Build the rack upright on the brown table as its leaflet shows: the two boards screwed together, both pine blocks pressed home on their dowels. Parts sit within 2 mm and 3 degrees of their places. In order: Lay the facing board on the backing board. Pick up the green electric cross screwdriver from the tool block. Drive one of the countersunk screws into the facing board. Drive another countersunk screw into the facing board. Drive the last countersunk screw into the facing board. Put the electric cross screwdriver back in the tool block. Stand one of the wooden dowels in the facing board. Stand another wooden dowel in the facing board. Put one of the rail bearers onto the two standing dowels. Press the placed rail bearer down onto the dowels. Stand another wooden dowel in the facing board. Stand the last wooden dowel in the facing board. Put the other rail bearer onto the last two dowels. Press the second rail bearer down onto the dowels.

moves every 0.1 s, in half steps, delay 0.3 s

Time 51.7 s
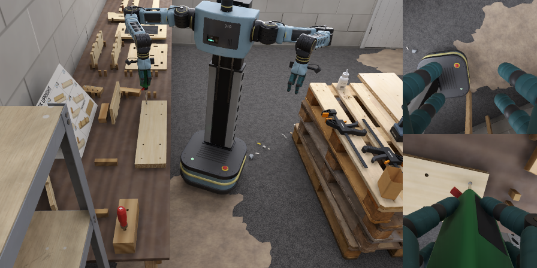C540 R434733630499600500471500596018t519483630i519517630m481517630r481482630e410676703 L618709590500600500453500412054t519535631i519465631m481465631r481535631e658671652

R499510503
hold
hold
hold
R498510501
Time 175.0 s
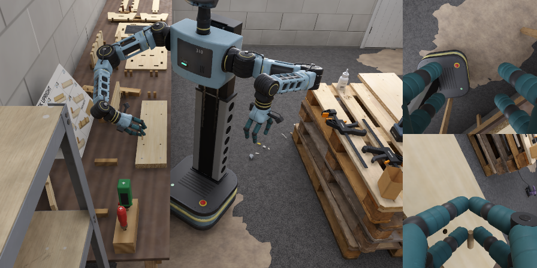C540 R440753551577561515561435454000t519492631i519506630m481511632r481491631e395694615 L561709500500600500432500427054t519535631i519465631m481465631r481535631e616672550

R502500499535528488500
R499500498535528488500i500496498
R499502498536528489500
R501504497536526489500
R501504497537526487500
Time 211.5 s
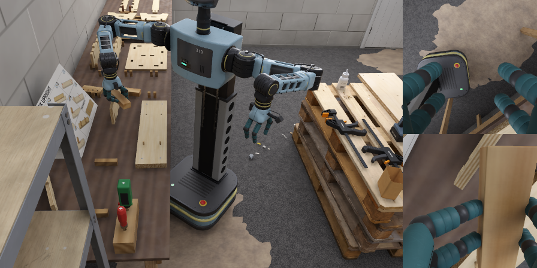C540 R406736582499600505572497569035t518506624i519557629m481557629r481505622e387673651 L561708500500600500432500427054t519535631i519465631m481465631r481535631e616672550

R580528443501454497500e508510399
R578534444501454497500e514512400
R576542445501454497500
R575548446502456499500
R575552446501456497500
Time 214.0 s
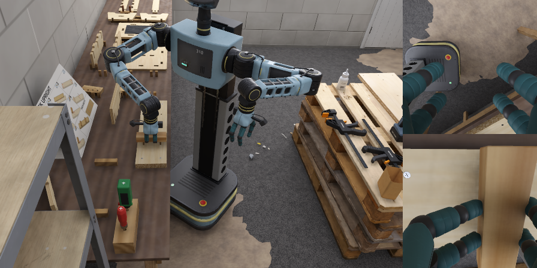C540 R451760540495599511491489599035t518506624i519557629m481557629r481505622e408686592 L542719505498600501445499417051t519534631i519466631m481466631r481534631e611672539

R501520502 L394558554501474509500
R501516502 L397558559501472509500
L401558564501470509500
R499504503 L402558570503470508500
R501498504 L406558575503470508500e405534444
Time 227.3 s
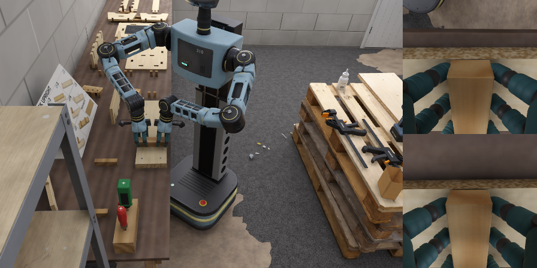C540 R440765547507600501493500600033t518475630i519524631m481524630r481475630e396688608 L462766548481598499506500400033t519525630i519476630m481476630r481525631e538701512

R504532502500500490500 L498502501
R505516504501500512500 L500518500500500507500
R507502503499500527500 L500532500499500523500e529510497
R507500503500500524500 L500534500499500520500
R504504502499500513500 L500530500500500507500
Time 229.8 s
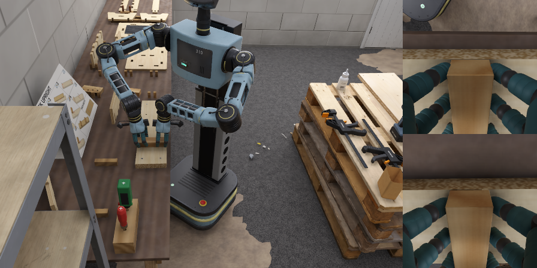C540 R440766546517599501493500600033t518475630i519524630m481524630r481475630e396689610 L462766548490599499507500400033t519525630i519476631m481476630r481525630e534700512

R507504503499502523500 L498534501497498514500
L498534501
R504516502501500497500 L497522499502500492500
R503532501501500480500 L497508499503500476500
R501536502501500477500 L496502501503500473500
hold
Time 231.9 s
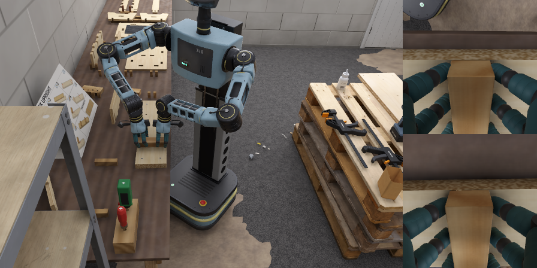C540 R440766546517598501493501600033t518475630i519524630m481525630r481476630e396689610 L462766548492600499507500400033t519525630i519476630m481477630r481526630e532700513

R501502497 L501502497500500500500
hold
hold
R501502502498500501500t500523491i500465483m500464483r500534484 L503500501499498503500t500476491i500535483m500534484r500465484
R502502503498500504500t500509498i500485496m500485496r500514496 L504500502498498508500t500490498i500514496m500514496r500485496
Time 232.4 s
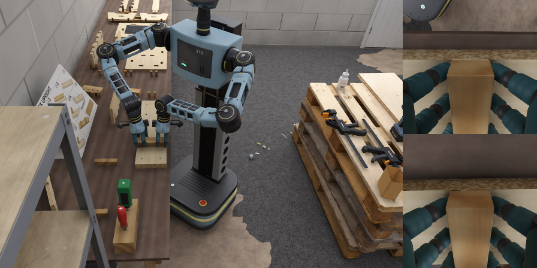C540 R440766546517599501493500600033t518476630i519525631m481525630r481476630e396689609 L462766548490600499506500400033t519525630i519476630m481476630r481526630e534701513

Rt500499500i500501500m500501500r500499500 Lt500501500i500499500m500499500r500501500
R499500503t500497500i500503500m500503500r500497500 L504498502t500503500i500497500m500497500r500503500
R495490503t500496500i500504500m500505500r500496500 L508490502t500505500i500496500m500496500r500505500
R489476502t500492500i500508500m500508500r500492500 L514476503t500508500i500491500m500491500r500508500
R487450502t500492501r500491501 L517450503
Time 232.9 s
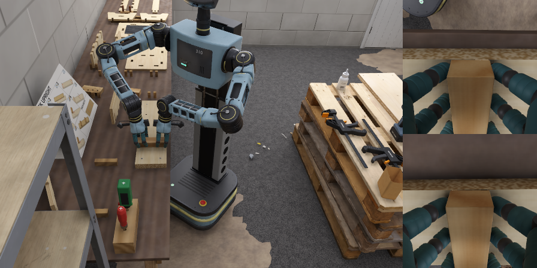C540 R440766546515599501493501600039t518473630i519528631m481528631r481473630e396689610 L462766548486599499507500400039t519528630i519473631m481473630r481528631e536701512

R487430502t500495501r500494501 L518430502r500504500
R491432501 L519426499
R496448501 L524434493t500500501m500499501
R500466500 L544448479501500494500
R502474499 L567456463502500492500
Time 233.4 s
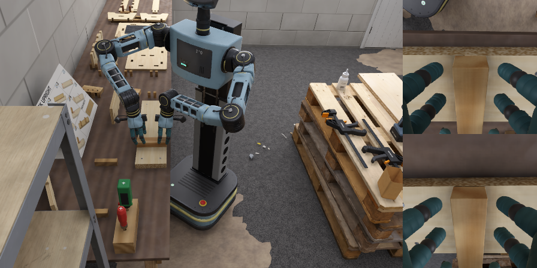C540 R437756546515599500493501600053t518465631i519535631m481535631r481465631e393684612 L465756548486599499507500400054t519535630i519465631m481466630r481535631e538697510

R503482501 L589462453501500487500
L600466448501502487500e594462489
L605468447500502486500
L603468448501500487500
L600470451501500487500
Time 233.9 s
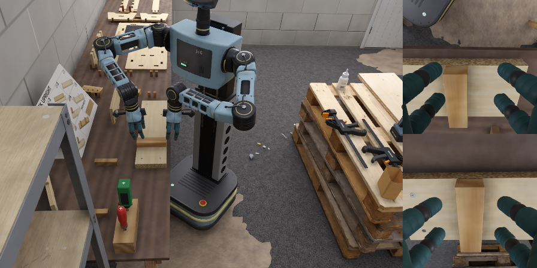C540 R437750546515599500493501600054t518465631i519535631m481535631r481465631e393682612 L479746540491600499507500400054t519535631i519465631m481465631r481535631e552690506

L590472455501500487500
L573478464
L552484474500500493500
L531492486
hold
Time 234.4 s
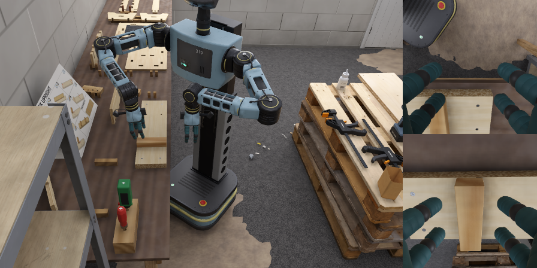C540 R437750546515599500493501600054t518465631i519535631m481535631r481465631e393682612 L499739530499600500507500400054t519535631i519465631m481465631r481535631e573683509

L503498501501500497500
hold
hold
L501500502
B492499500
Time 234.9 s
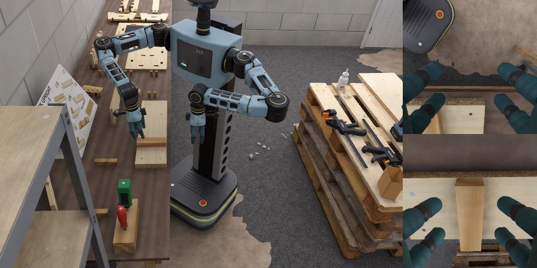C540 R437750546515599500493501600054t518465631i519535631m481535631r481465631e393682612 L503738528501600500507500400054t519535631i519465631m481465631r481535631e577682510

B478498500
B462498501
B451497502
B443496502
B440496502
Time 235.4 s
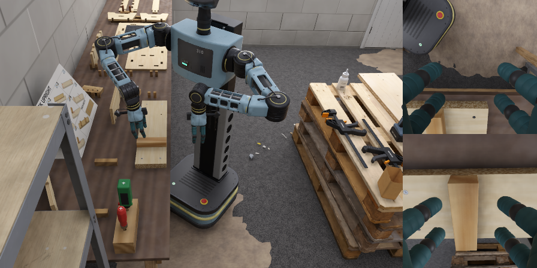C540 R440751552515599501493500600054t518465631i519535631m481535631r481465631e397682620 L507739534502600501507500400054t519535631i519465631m481465631r481535631e581682517

B443496502
B451496502
B463497501
B477499501
hold
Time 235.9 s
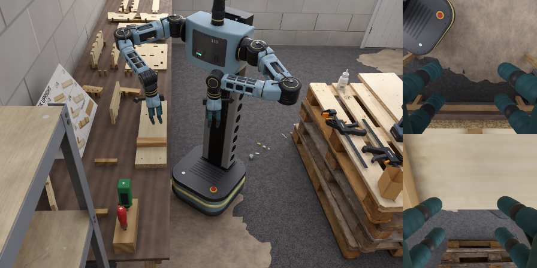C540 R457750578515599500492501600054t518465631i519535631m481535631r481465631e412682643 L524738560501600500508500400054t519535631i519465631m481465631r481535631e597682542

hold
hold
hold
hold
hold
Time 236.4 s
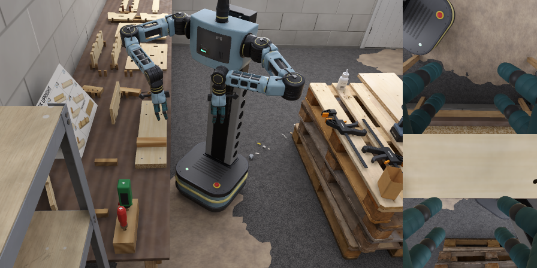C540 R459751582515599501492500600054t518465631i519535631m481535631r481465631e415682648 L526739564502600500508500400054t519535631i519465631m481465631r481535631e600682547

hold
hold
R483494514500496500500t501504500i500497500m500497500r500504500
R463486531498492501500t501512500i500488500m500488500r500512500
R434474553498488504500t500512500r500512500
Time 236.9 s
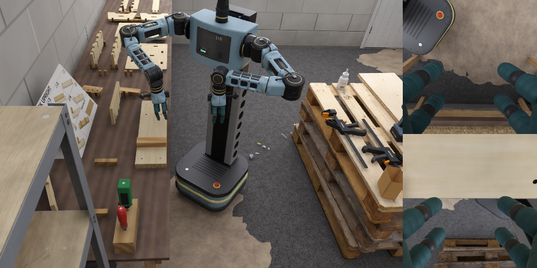C540 R460750582515599501492501600054t518465631i519535631m481535631r481465631e415682648 L526739565501600500508500400054t519535631i519465631m481465631r481535631e600682547

R416468568498484504500t500511500i500488500m500488500r500512500
R402466577499482503500t500507498i500489498m500490498r500511497
R398466580499480503500t500503500i500496500m500497500r500504500
R396468582501480504500t500507498i500489497m500489497r500512497
R394472583499480506500t500515495i500479492m500479492r500521492
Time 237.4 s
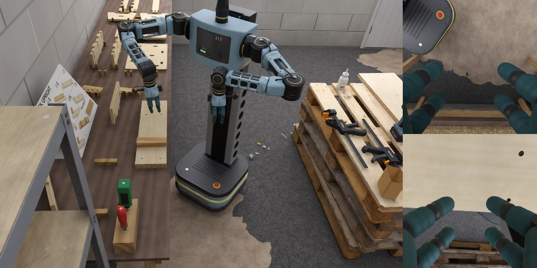C540 R446746593513599500483502599025t519479631i519521631m481521630r481479631e410679663 L526739565501600500508500400054t519535631i519465631m481465631r481535631e600682547

R394478583499480506500t500498501i500502501m500502501r500498501
R393484584501480504500m500508503
R393488584501480504500r500487504
R391492585501480504500
R391496585499480506500t500499500
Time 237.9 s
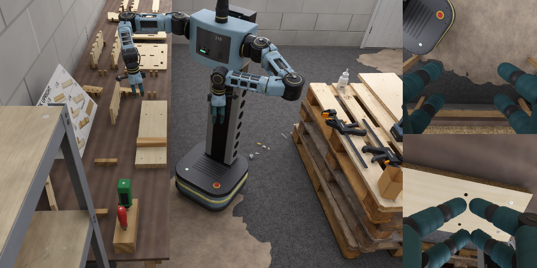C540 R423740610510599500468503595014t519483630i519513629m481514629r481487629e409676686 L526739565501600500508500400054t519535631i519465631m481465631r481535631e600682547

R393498584499480506500
R393500584500480507500
R393500584500480507500
R394500585499480506500
R394500585499480506500
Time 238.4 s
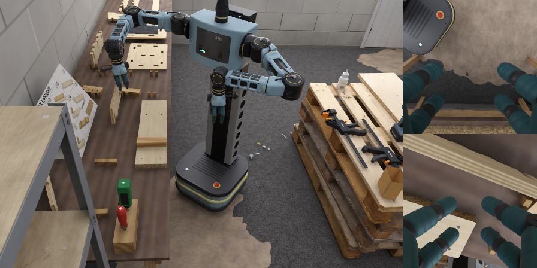C540 R400739628507600501455503589023t519480631i519519631m481520631r481480631e413675702 L526739565501600500508500400054t519535631i519465631m481465631r481535631e600682547

R394498585499480506500
R393498584500480507500
R394502583500480507500
R396508582500478507500
R401528578499480506500
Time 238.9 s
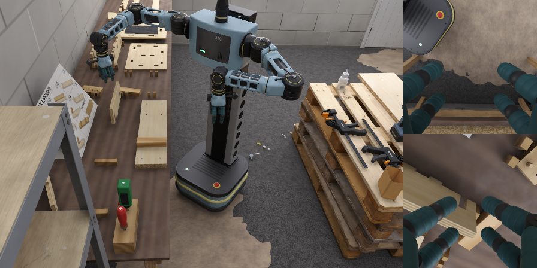C540 R374739648504600500440502580023t519480631i519519631m481520631r481480631e416675710 L526738565502600500508500400054t519535631i519465631m481465631r481535631e600682547

R410550570499482506500
R436580549
R465600527
R488596511e485514471
R499576503
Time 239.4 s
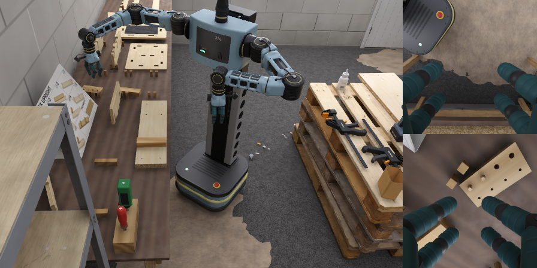C540 R355747662502600500431501572023t519480631i519519631m481520631r481480631e415676707 L526738565502600500508500400054t519535631i519465631m481465631r481535631e600682547

R502542499
hold
hold
hold
hold
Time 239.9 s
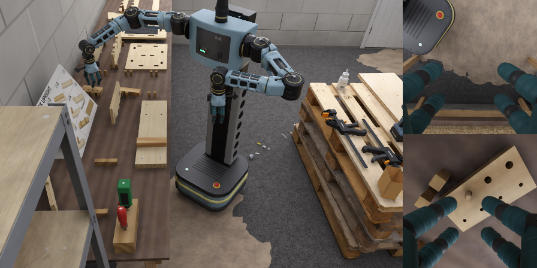C540 R353762664501600500431500572023t519480631i519519631m481520631r481480631e413678702 L526739565502600500508500400054t519535631i519465631m481465631r481535631e600682547

hold
R504498499
hold
R504498499
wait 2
R506512501
R507526503
R508536504
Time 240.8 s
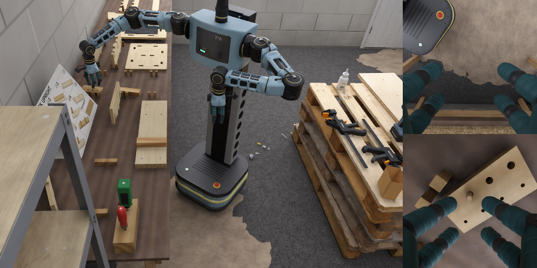C540 R354762664500600500431500572023t519480631i519519631m481520631r481480631e413678703 L526739565502600500508500400054t519535631i519465631m481465631r481535631e600682547

R507536503
R504524502
hold
hold
hold
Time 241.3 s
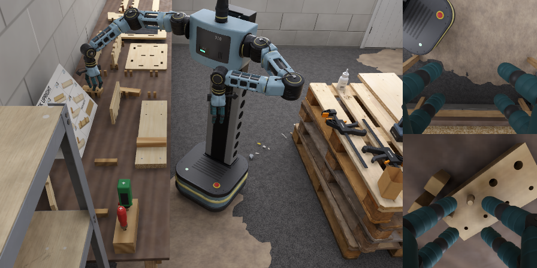C540 R355768664501600500431500572023t519480631i519519631m481520631r481480631e413680701 L526738565502600500508500400054t519535631i519465631m481465631r481535631e600682547

hold
R503498501
Rt500505500i500495500m500495500r500504500
R503500501
Rt500505500i500495500r500504500
Rt500505500i500495500m500495500r500504500
Rt500505500i500495500m500495500r500504500
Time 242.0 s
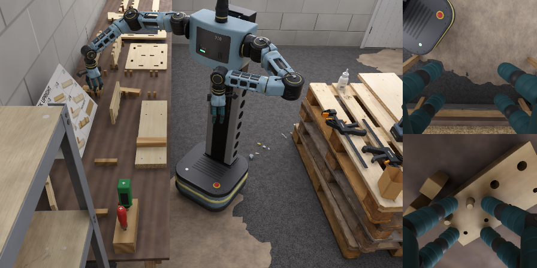C540 R354769664500600500431500572017t519483631i519517631m481517631r481482631e413680701 L526739565502600500508500400054t519535631i519465631m481465631r481535631e600682547

Rt500505500i500500501r500504500
Rt500505500i500502500m500495500r500504500
Rt500505500i500502500m500495500r500504500
Rt500503500m500495500r500504500
Rt500499500m500495500r500504500
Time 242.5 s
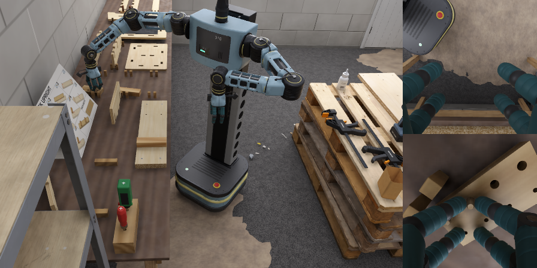C540 R355769664500600500431500572007t519490631i519513631m481511631r481488631e413680701 L526739565502600500508500400054t519535631i519465631m481465631r481535631e600682547

Rr500504500
Rr500504500
Rt500503499i500497499m500497499r500502499
Rt500506497i500492497m500493496r500507496
Rt500509496i500488495m500488494r500511494
Rt500507497
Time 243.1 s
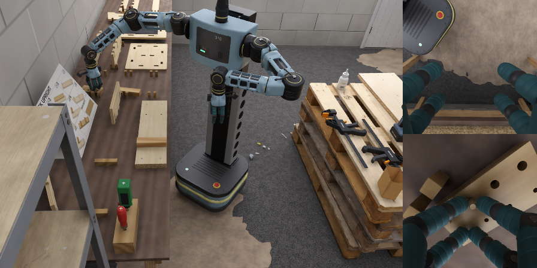C540 R355769664500600500431500572008t519491631i519515631m481506631r481492631e413680701 L526739565502600500508500400054t519535631i519465631m481465631r481535631e600682547

Rm500490495
hold
R503488501
R503468501
R504450499
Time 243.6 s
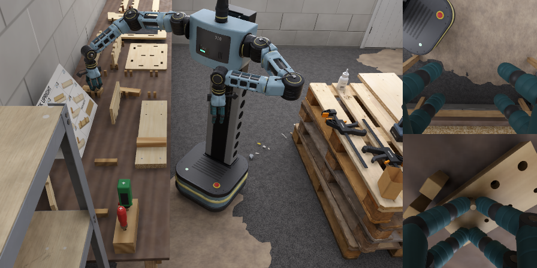C540 R355770664500600500431500572003t519493630i519513630m481504631r481493630e413680701 L526739565502600500508500400054t519535631i519465631m481465631r481535631e600682547

R511438498
R525432487
R546428475
R567422463
R581418456
